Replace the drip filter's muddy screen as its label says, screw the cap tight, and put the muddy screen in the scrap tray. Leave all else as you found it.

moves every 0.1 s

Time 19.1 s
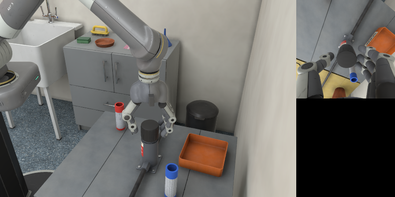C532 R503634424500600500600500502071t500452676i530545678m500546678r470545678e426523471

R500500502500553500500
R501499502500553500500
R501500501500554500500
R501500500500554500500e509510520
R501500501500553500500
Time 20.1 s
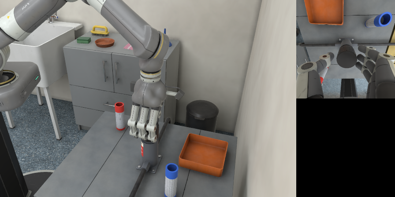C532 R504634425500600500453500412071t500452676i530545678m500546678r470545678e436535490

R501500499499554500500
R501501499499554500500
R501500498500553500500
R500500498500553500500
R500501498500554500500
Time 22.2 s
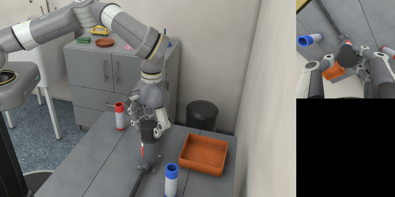C532 R504634424500600500440499580051t500466675i530526676m500541678r470525676e447561503

R499499501500497499500
R500499501500485499500
R500498501499470500500
R500498501499457500500
R500498501500450500500
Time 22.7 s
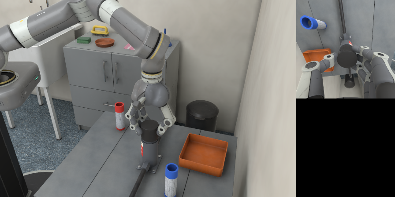C532 R505634424500600500409499540051t500466675i530526676m500541678r470525676e445554502

R500498501500447499500
R499498501499446499500
R499498501499446499500
R499498501500446500500e490479488
R499498501500447500500
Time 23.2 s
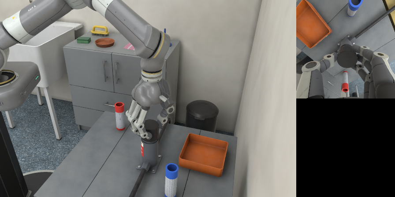C532 R505634425499600500419499442051t500466675i530526676m500541678r470525676e440541495

R498498500500447499500
R498498500500446499500
R498498499500446500500t500526492r500493498
R499497499501447500500
R499497499501447500500
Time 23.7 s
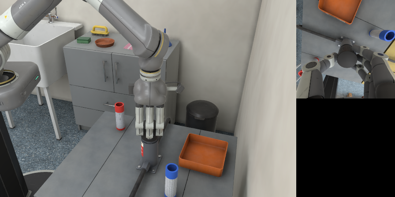C532 R503634425500600500508500400052t500466675i530526676m500541678r470525676e433531486

R499498499500447500500e490488483
R499498499500446500500t500525492i500493498m500477495r500494498
R500497498501446500500t500524493r500495498
R500497498501447500500t500523493i500494499m500477496
R500497498500447500500m500478496e493492485
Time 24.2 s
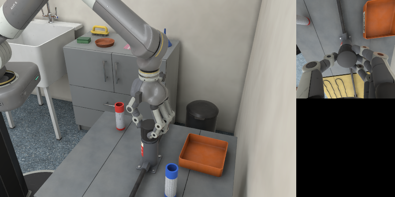C532 R503633425500600500590500456052t500465675i530526677m500540678r470524676e428524476

R500497498500446500500t500523493
R501498499501446500500
R501497499501447500500t500521494i500495499m500479496r500496499
R501497499500447500500r500497499
R501497499500446500500t500520494
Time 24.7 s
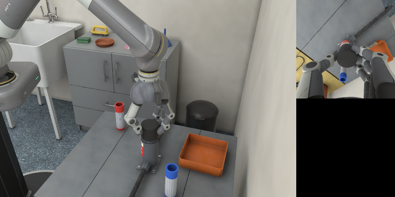C532 R503633424500600500583500555052t500465676i530526677m500541679r470525676e424521466

R501497499500446500500i500496498m500480496
R502497500500447500500e496499489
R502497500500447500500t500519494
R502497501500446500500
R501497501500447500500t500520494
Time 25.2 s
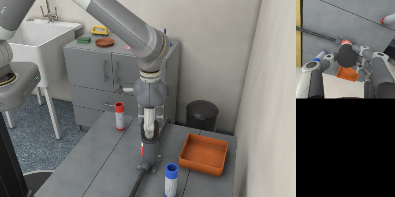C532 R504633423500600500495500600052t500465676i530526677m500541679r470525676e422521458

R501497501499448500500i500495499m500479496
R501497501499455500500
R501497501500464500500
R500498501500480500500
R499501500500494500500
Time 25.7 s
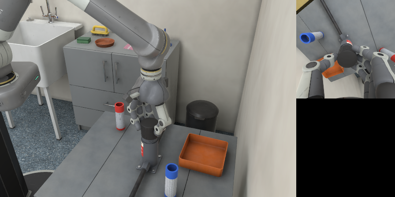C532 R504632424500600500436500577052t500466675i530526677m500541679r470525676e420521453

hold
hold
R500495500
R500489500
R498481500500501500500
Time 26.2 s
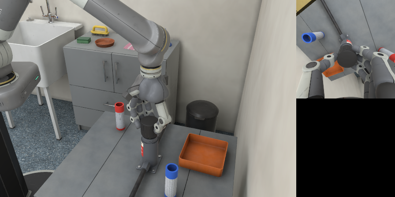C532 R504629424500600500436500577052t500466675i530526677m500541679r470525676e419520453

R495474499500504500500
R484474495500512500500t500519495i500495498m500479496r500496498
R472481491500520500500
R460496488501525501500
R455512486501529501500
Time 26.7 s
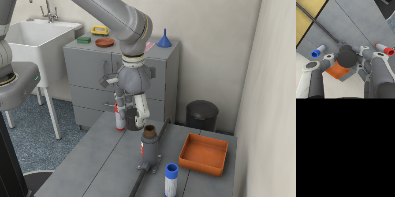C532 R490621419500600500465500594052t500466675i530526677m500541679r470525676e409512456

R457526487500531500500
R461535488500531500500t500520494i500494498m500478495r500495498
R467543490500530501500e504502501
R474548492500530501500
R483551495500530500500t500521494
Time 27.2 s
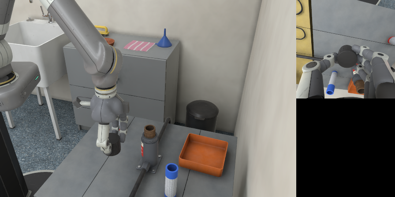C532 R472644414500600500524500597052t500466675i530526676m500541679r470525676e407511456

R488551497500528500500
R493545498500521500500
R498536499499513500500
R499524500499506500500
R499513501
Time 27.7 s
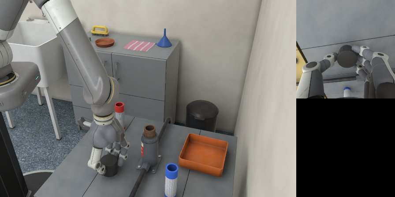C532 R469664413500600500551500586052t500466675i530526676m500541679r470525676e418519453

R500505501
R500502500
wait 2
R500502501500500500500t500514497i500499500m500481497r500500501
Rt500498505i500522506m500498503r500518507
Rt500471507i500561502m500524505r500555505
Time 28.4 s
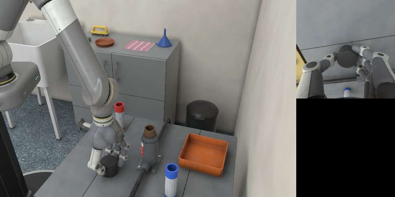C532 R469664413500600500551500586053t500465676i530530678m500541679r470529678e418520452

Rt500451503i500588484m500538502r500585487
R501501500t500448497i500566482m500543497r500570482
Rt500464493i500535483m500526495r500547477
Ri500515490m500515496
Rt500492496i500511491r500512491
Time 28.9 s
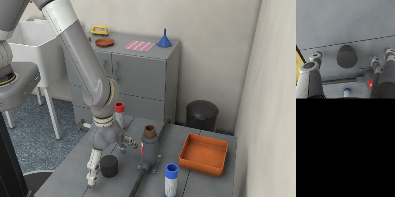C532 R469665413500600500551500586152t500412678i530616664m500587679r470619662e418520452

hold
R500496500t500506499i500505496m500491499
R500491500t500512500m500488500
R500480500t500512500m500489500
R500466501t500510500m500489500
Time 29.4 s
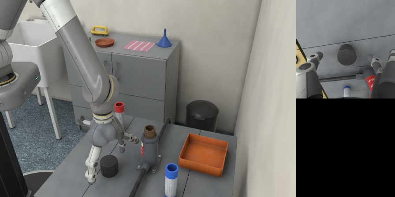C532 R469660413500600500551500586136t500419676i530625657m500578678r470624657e416518453

R502455501t500507500m500489500
R505448502t500506500m500489500
R508447504500503500500t500506500m500489500
R511452506500508499500t500507500m500489500
R512463506499515497500t500507499m500489499
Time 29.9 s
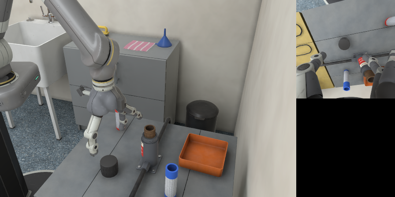C532 R472633415502600499556499583110t500429677i530625657m500562678r470624657e403508461

R511475504498524495500t500508499m500489500e490492516
R509484505499530493500t500508499m500488500
R508488506499533491500t500509500m500488500
R508490504500534491500t500509500m500488500
R509492505502533490500t500510500m500495500
